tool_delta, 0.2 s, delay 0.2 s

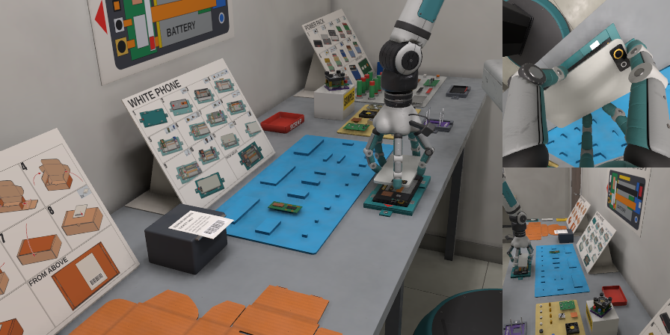R 300 511 1154, 0 100 0, -89 0 47, 72, tips 0 -57 146, 92 -29 144, 20 31 146, -20 31 146, -90 -29 145. Base. Camera 576, -2 39 92, 100 6 0

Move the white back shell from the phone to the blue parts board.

R494515500500500500485t500517497i497501501m496487496r505487496l500500500 B500500500
